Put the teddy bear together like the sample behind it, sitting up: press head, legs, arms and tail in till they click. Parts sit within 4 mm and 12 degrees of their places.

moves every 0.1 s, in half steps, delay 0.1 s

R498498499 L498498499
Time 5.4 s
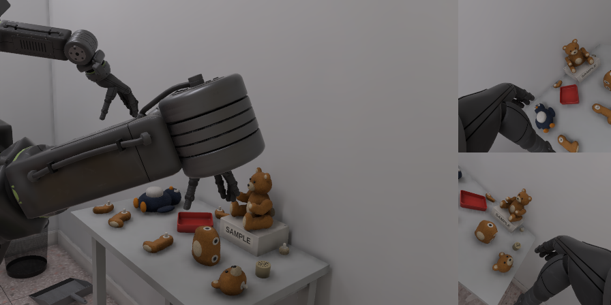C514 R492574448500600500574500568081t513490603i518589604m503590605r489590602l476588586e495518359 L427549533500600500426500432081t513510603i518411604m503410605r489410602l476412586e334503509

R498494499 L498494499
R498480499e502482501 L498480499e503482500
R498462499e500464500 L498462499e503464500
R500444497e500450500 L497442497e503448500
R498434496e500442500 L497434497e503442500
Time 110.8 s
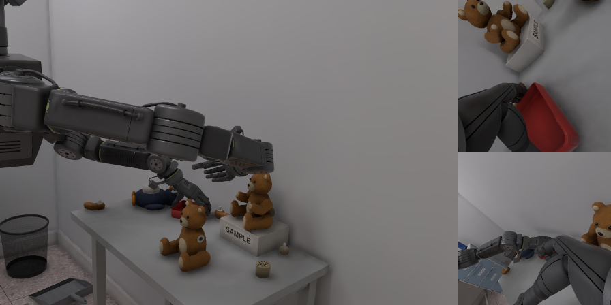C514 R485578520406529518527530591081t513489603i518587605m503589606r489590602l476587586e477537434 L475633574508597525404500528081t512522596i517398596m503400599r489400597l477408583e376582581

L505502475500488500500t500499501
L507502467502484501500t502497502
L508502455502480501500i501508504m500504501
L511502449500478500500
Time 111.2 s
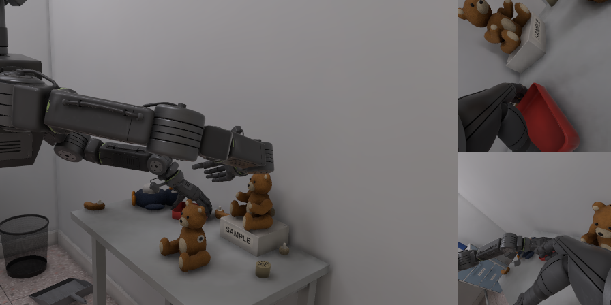C514 R485579520406529518527530591081t513489603i518587605m503589606r489590602l476587586e477537434 L476633571506597525403500522081t512522597i517399597m503400599r489400597l477408583e377583579

L512502445500476500500
L511502442500476500500
L511502442500476500500t499499500i501509504m501505501r501504502
L511502442500476500500
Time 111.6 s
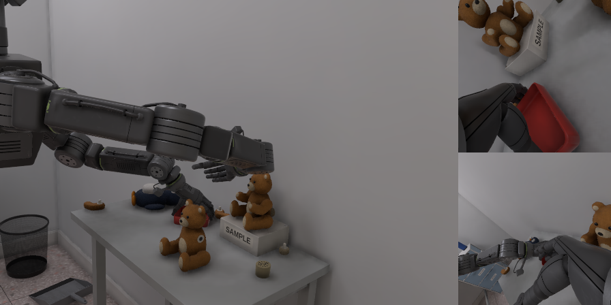C514 R485579520406529518527530591081t513489603i518587605m503589606r489590602l476587586e477537434 L478633562503597525401500510081t513521597i517399597m503400599r489400597l477408583e380585572

L509502448500476500500
L510502454500478500500
L506502464502484501500
L503502474502488501500
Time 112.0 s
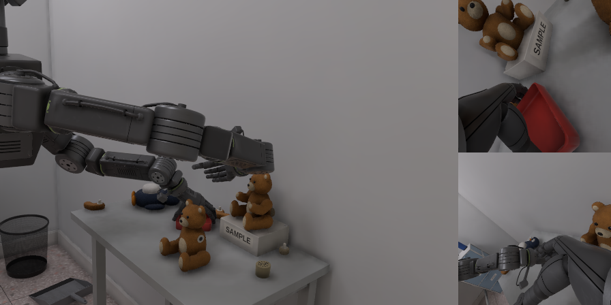C514 R485579520406529518527530591081t513489603i518587605m503589606r489590602l476587586e477537434 L480633554500597525400500498081t512522596i518399597m503400599r490400597l477408583e384587565

L500502484t499499500m500505502r500505502
hold
hold
hold
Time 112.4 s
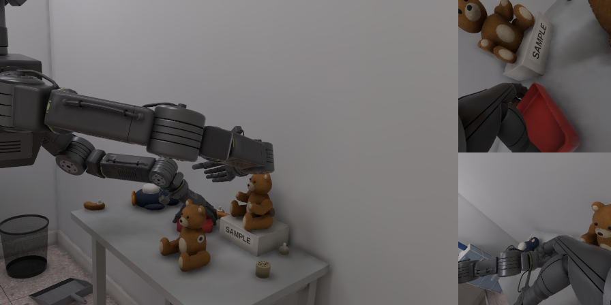C514 R485579520406529518527530591081t513489603i518587605m503589606r489590602l476587586e477537434 L480633552499597526400500494081t512522596i518399597m503400599r489401597l477408583e386588562

Lt499499501i501506503m500503501r500503501
Lt500500501i500502501m500501500r500501500
L498502499t500501500i500499500m500499500r500499500
Lt499502499i500499499m500499499r500499499l500499499
Lt499502498i500499499m500498498r500498499l500498498
L497500500t499503498i500499499m500498498r500498498l500497497
Lt502506495i501495496m500493495r500493495l500493494
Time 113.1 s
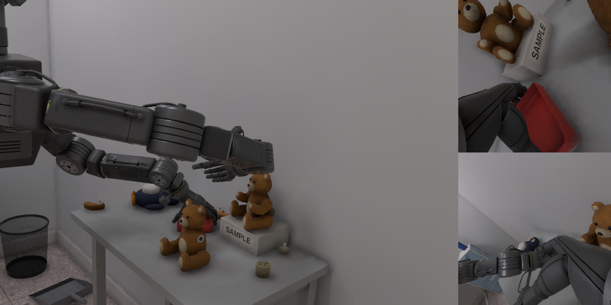C514 R485579520406529518527530591081t513489603i518587605m503589606r489590602l476587586e477537434 L481634551498597526400500494081t511524595i517397595m503398598r489398596l477408582e386588561

Lt503506494i501493494m500492494r500493494l498489489
Lt503505494i500495496m500494495r500493494l497490489
Ll498494493
hold
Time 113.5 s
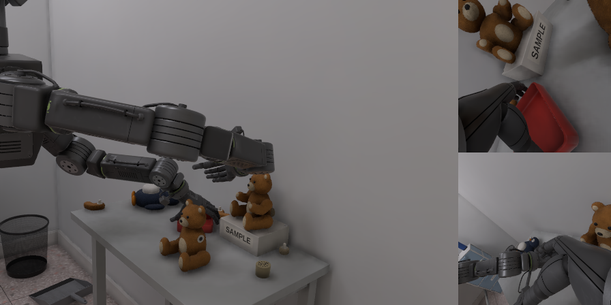C514 R486579520406529518527530591081t513489603i518587605m503589606r489590602l476587586e477537434 L481634551498597526400500494081t513531589i518390590m503390592r489391590l475397572e386588561

Lt499500500
hold
L497496500
L498494499t500500501
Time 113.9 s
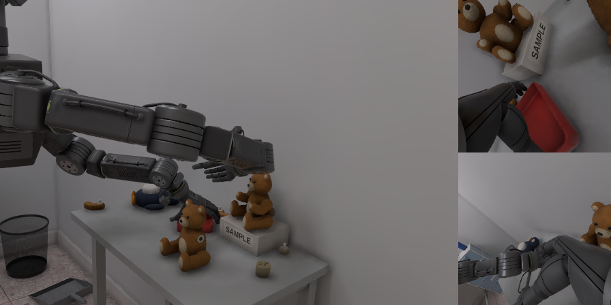C514 R486579520406529518527530591081t513489603i518587605m503589606r489590602l476587586e477537434 L480634551498597526400500494081t513531588i517390590m503390591r489389588l474394569e386588561

L498484496
L497474495
L495456493500500497500
L491442498502502494500e496492520
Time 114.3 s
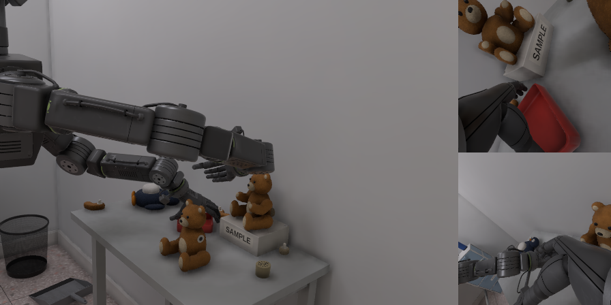C514 R485579520406529518527530591081t513489603i518587605m503589606r489590602l476587586e477537434 L481632551498597526400500494081t513531589i517390590m503390591r489389588l474394569e386587562

L482430509506504487500e481496536
L471426526511508478500
L458428548514512467500
L444434568519518458500
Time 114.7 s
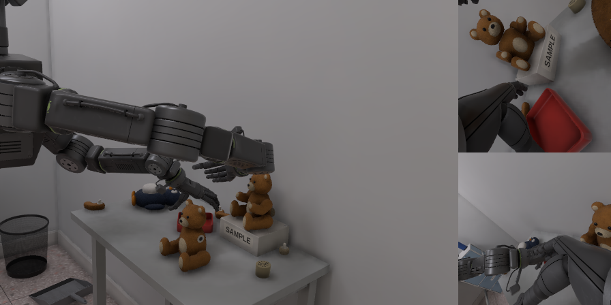C514 R486579520406529518527530591081t513489603i518587605m503589606r489590602l476587586e477537434 L479622552504596528400506496081t513531589i517390590m503390591r489389588l474394569e383587566

L438440581522524454500
L435444586524528452500t500497502i500503502m500503502r501504503l501502503
L437452583523532457500t500492507i500508507m500509507r501509507l502506508
L441458578522534461500t500489509i500512509m500512509r500513509l502509510
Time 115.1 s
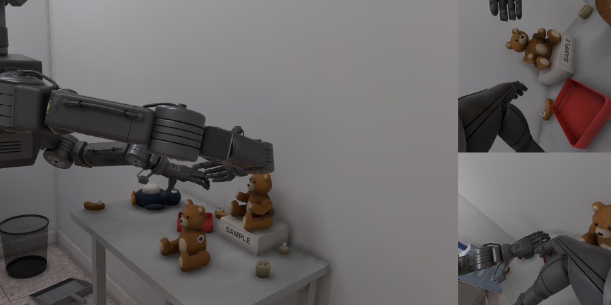C514 R485579520406529518527530591081t513489603i518587605m503589606r489590602l476587586e477537434 L471612563530588536405529508081t513531589i517391590m503390592r489390589l474395570e367588579

L448464573519536467500t500491507i500512509m500512509r500512508l501510509
L451470566518538471500t500494504i500506504m500505503r500505503l501504504
L455474561517538476500t500496502i500505503m500504502r500504502l500504503
L459478557517540480500t500497501m500501500
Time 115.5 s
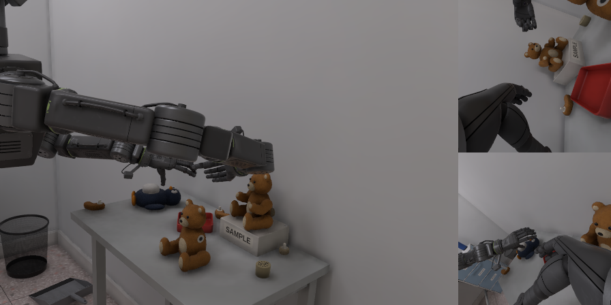C514 R485579520406529518527530591081t513489603i518587605m503589606r489590602l476587586e477537434 L464606575553576538415544530081t513520599i517403600m503403601r490403598l476405580e350583590

L463482555514540486500t500502498i500505502m500503501
L467484550513542490500t500505497i500501500m500501501r500500501
L469488547512540495500t500498501
L472490544513538497500t500496502i500501500
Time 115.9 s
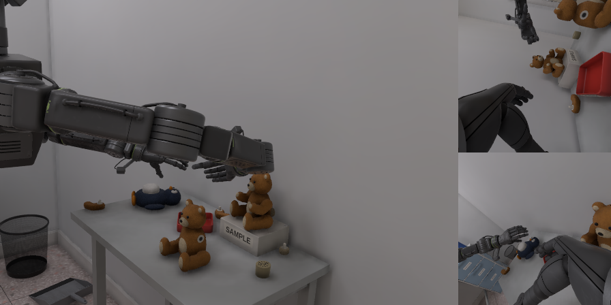C514 R485579520406529518527530591081t513489603i518587605m503589606r489590602l476587586e477537434 L458602583567567530429548551081t513520598i517408602m503405602r490405599l476407582e341572599

L475494539513536500500t500491504i500504502m500501500
L478496536512534505500t500501500i500499500m501500500
L481500533511532509500t500501500m500501500
L483502530511532512500t500501500m500499500
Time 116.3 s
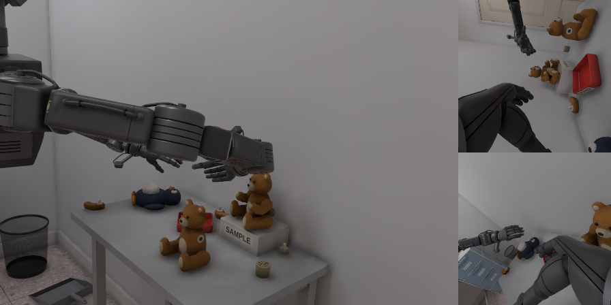C514 R485579520406529518527530591081t513489603i518587605m503589606r489590602l476587586e477537434 L455601589573565521442544568081t513514601i517409603m503406603r490404600l476407582e340558606

L484506529512532517500
L486510527512534523500
L487516525515536533500
L491524524517538540500
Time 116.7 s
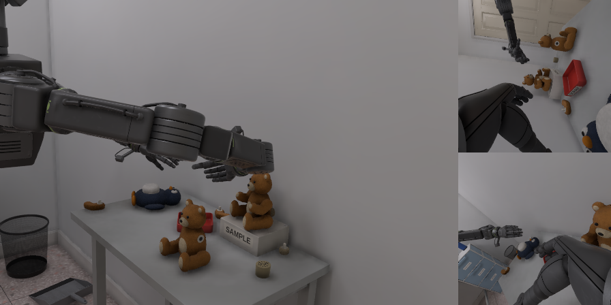C514 R485579520406529518527530591081t513489603i518587605m503589606r489590602l476587586e477537434 L453602594571569512452536580081t513516601i517406602m503405603r490404600l476407582e346545610

L493532521518540551500
L498540519519538559500e619442478
Re501502506 L501542514518532564500e618464470
L504542508517526561500e610486464
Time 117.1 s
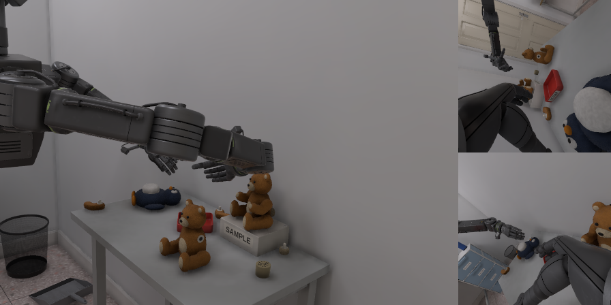C514 R485579520406529518527530591081t513489603i518587605m503589606r489590602l476587586e477537434 L451608597555584504464519591081t513515601i517406602m503405603r490404600l476407582e360533610

L504536501513518550500e588504466
L504528498509512536500e565512471
L501516496505506522500
L500508497
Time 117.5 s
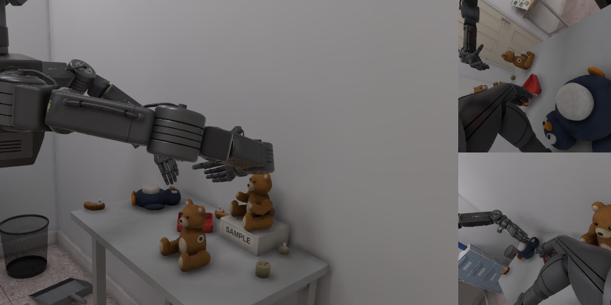C514 R485579520406529518527530591081t513489603i518587605m503589606r489590602l476587586e477537434 L451614598529595506473502596081t513515601i517406602m503405603r490405600l476407582e374532605

hold
hold
hold
hold
hold
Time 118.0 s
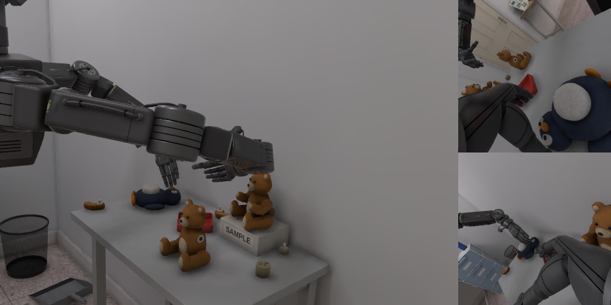C514 R485579520406529518527530591081t513489603i518587605m503589606r489590602l476587586e476537434 L451615598525597506474500597081t513515601i517406602m503405603r490405600l476407582e377533604

hold
L498498496
hold
hold
L498498499
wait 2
L500504500
L499510502
L502522504e502532494
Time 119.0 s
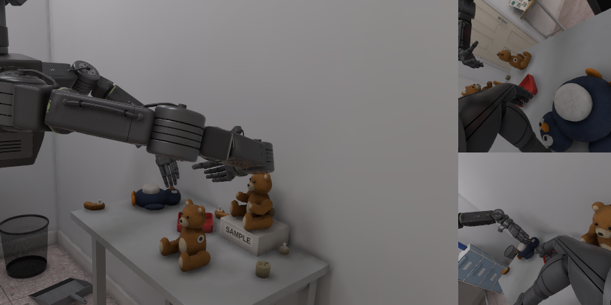C514 R485579520406529518527530591081t513489603i518587605m503589606r489590602l476587586e476537434 L452615598525597506474500597081t513515601i517406602m503405603r490405600l476407582e377533604

L503530505501500498500
L505540504
L507546504
L507546504
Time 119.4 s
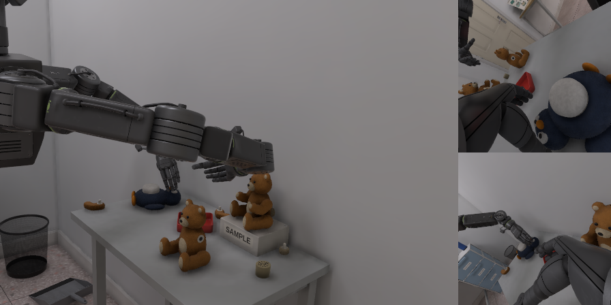C514 R485579520406529518527530591081t513489603i518587605m503589606r489590602l476587586e476537434 L452620598525597507474500597081t513515601i517406602m503405603r490405600l476407582e377537603

L509544502
L507536501
L504530501t500497502i500503502m500503502r500504502l500503502
L504520501t500491504i500508504m500509503r500510503l500507505
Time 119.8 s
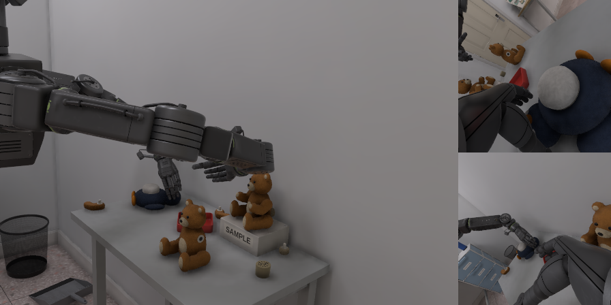C514 R485579520406529518527530591081t513489603i518587605m503589606r489590602l476587586e476537434 L454627599525597507474500597081t513515601i517406602m503405603r490405600l476407582e381544600

Lt500486503i500513503m500513502r500513502l501510506
Lt500487502i500513502m500512501r500511501l501508505
Li500510500m500511500r500511500l501506503
Lt500496500i500498500m500505500r500505500
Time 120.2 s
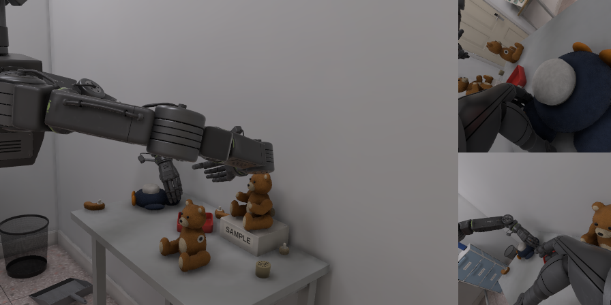C514 R485579520406529518527530591081t513489603i518587605m503589606r489590602l476587586e476537434 L455630599525597507474500597072t513502605i517419605m503417605r490418602l477417588e382546598

Lt500501500m500505500r500505500l500503501
Lt500496500i500504500m500501500r500504500l500505502
Lt500488501i500510501m500502500l500505502
Lt500481500i500513500m500504500
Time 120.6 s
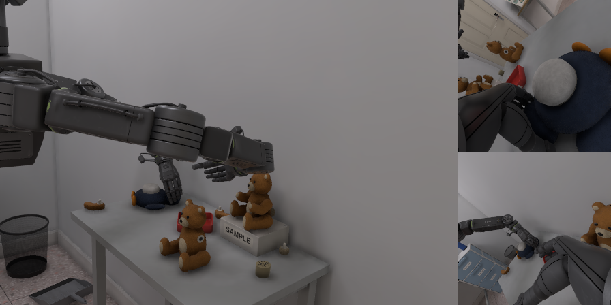C514 R485579520406529518527530591081t513489603i518587605m503589606r489590602l476587586e476537434 L455630599525597507474500597068t513501604i517419606m503422605r490425602l477421590e382546598

L498498499502498501500t501480500m500505500
L497500497500492500500m500506500r500501500l500502500
L497498497500488500500i500511501
L497498497500480500500
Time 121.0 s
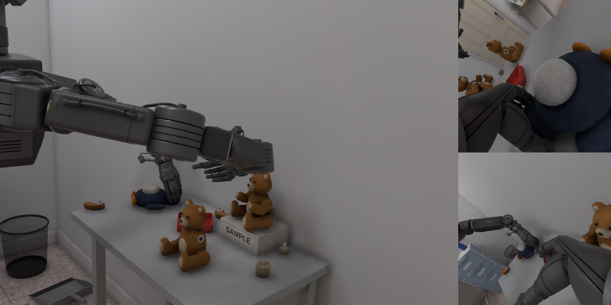C514 R485579520406529518527530591081t513489603i518587605m503589606r489590602l476587586e476537434 L455630599525597507473500596064t512499605i518422605m503422605r490427602l477426592e382546599

L497498497500476500500
L498498499500470500500
L498498499500468500500
L498500499500466500500
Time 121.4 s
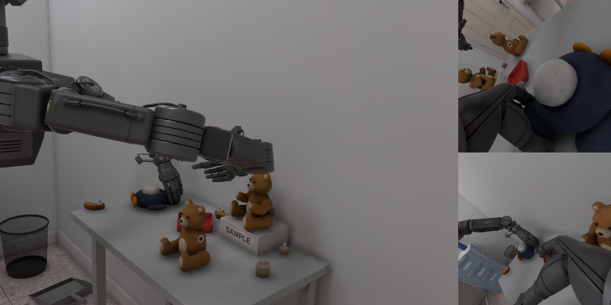C514 R485579520406529518527530591081t513489603i518587605m503589606r489590602l476587586e476537434 L455630599524597510462500592064t512499605i518422606m503422605r490427602l477426592e379544600

L498500499500466500500
L498498499500466500500
L498498499500466500500
L498500499500468500500
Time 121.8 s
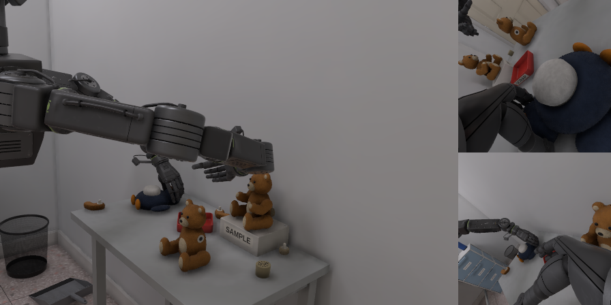C514 R485579520406529518527530591081t513489603i518587605m503589606r489590602l476587586e476537434 L455630599521597514445500584064t512499605i518422606m503422605r490427602l477426592e377542602

L498500499501470498500
L498500499501476498500t503481500i498511500
L498500499500482500500
L498498499500488500500
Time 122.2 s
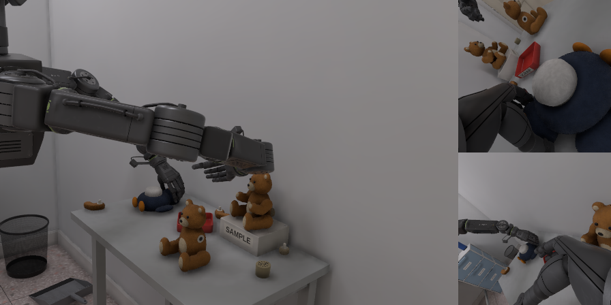C514 R485579520406529518527530591081t513489603i518587605m503589606r489590602l476587586e477537434 L455630599519597518432500574064t512499605i518422606m503422605r490427602l477426592e376539603

hold
hold
hold
hold
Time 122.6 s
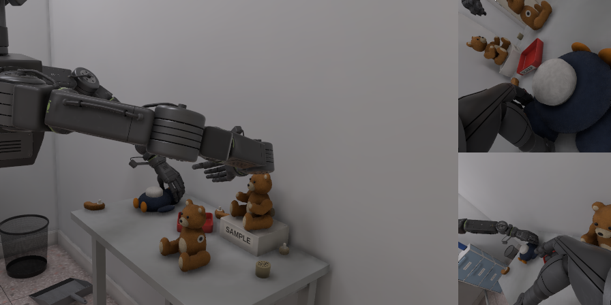C514 R485579520406529518527530591081t513489603i518587605m503589606r489590602l476587586e476537434 L455630599518597519429500570064t513499605i517422605m503423605r490427602l477426592e376538603

R491504498501500498500 Lt501491501i500506501m500503500
R484510497504500495500 Lt500501500i501500500m500501500
R473522498508500491500 L498496499i500499500m500499500r500499500l500499500
R460530498510500488500 Lt500501500i500498500m500498500r500498500l500498500
R450542498510502485500 Lt500501500i499498500m500497500r500497500l500497500
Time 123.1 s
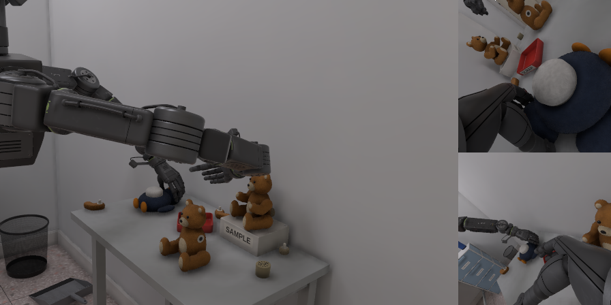C514 R483581520407531519528527592081t513489603i518587605m503589606r489590602l476587586e476538433 L455630599518597519429499570067t513501605i517420605m503422605r490427602l477426591e376538603

R443546497511504483500 L497496497t500502500i500497500m500497500r500496500l500497499
R446546497508504484500 L497494497t500508499i500493499m500491500r500487500l500492496
R451540496507504485500 L495490496t500513497i500488497m500487498r500481498l500487493
R464528496503504490500 L494476495t500511496i500490496m500488497r500484497
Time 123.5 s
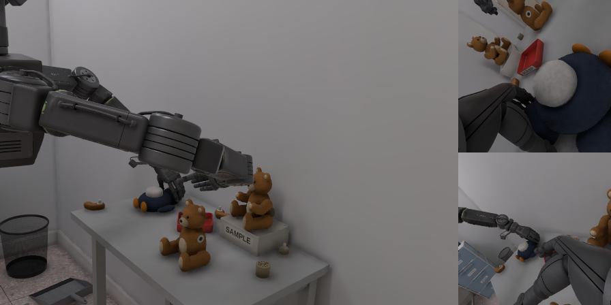C514 R475588520410538522532520593081t513489603i518587605m503589606r489590602l476587586e475541428 L455629599518597519428500570080t513507604i517414605m503415605r490417603l477421590e376537603

R476518498 L491460492r500492497
R486510499501502496500 L493436486499498494500t500503498
L500416482497496487500
L514404473495490475500
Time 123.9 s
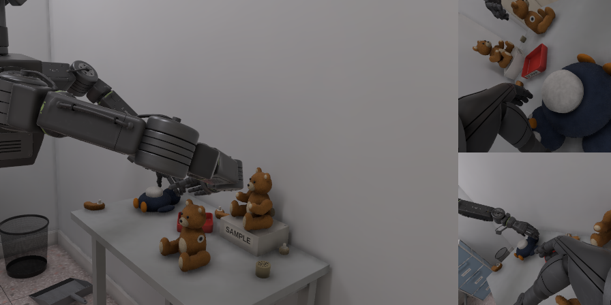C514 R472592520412541524534517593081t513489603i518587605m503589606r489590602l476587586e474542425 L454623598519596519428501569081t513515601i517406601m503405603r490405599l478413586e375533604

L531402466491484464500t500498501i500501501m500503501r500502501l499503502
L550410461484474453500t500492504i500507504m500509503r500508503l499508504
L566422458481464448500t500489504i500511504m500512503r500511503l499510505
L576440459478454451500t500489503i500512503m500511502r500510502l500509503
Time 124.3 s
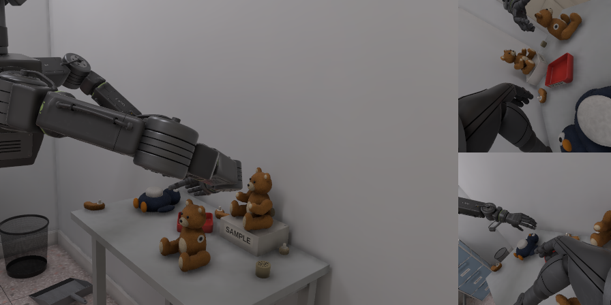C514 R471592520412542525534517592081t513489603i518587605m503589606r489590602l476587586e474542425 L460608592536592517424518562081t513511603i517410604m503411605r490410601l477419589e368527607

L581458458475446458500t500491501i500509501m500511500r500510500l500509502
L583480459469440472500t500496500i500510500m500511500r500512500
R498498499 L582500456464438484500t500493500i500511500m500511500r500512500
L581518458461438497500t500489500i501509500m500505500r500505500
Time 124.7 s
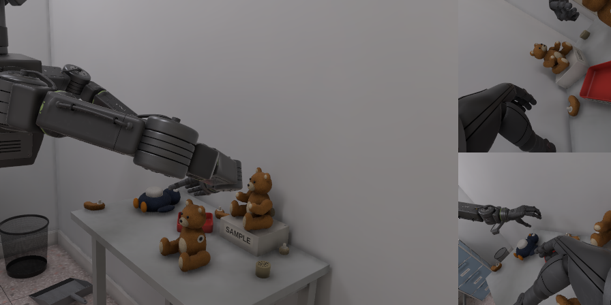C514 R471592520412542524534517592081t513489603i518587605m503589606r489590602l476587586e474542425 L473601586549585517416542534063t513501605i517424606m503425605r490425602l477429592e369536607

L578532458461442507500i501504500m500504500r500504500
L572542463462448515500t500499500i500501500
L564548467464456519500t500495500i500505500m500504500
L553550474465464523500t500501500i499500500m500501500r500501500e586500436
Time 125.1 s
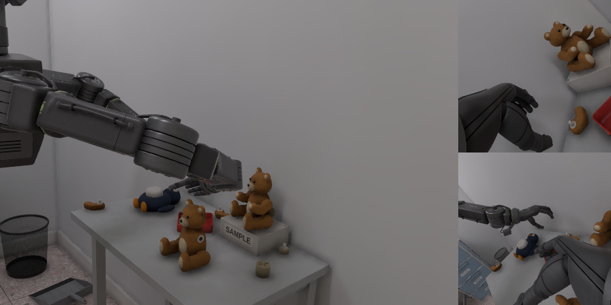C514 R471592520412542524534517592081t513489603i518587605m503589606r489590602l476587586e474542425 L486606580542590512409542498049t513492605i518431606m503431606r490430602l477429592e382541600

L546550478468470523500t500493499i500503499m500502499
L540544483471476523500t500500499i500498500m500499500
L534540484474482520500i500499500
L527532489479486516500t500502500e546510450
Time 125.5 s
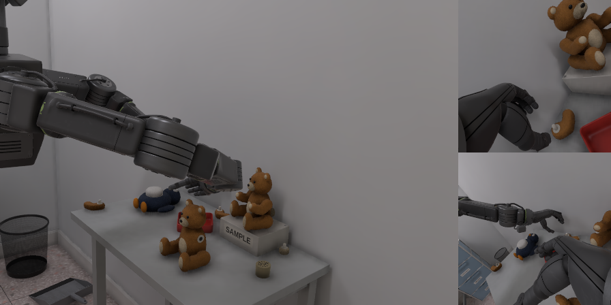C514 R471592520412542524534517592081t513489603i518587605m503589606r489590602l476587586e474542425 L493615577528596501407528477044t513489604i518432605m503432605r490431602l477429592e395541590

L522526489481490513500e536514457
L514518493487492510500e523516469
L508512494
L503506497495498503500
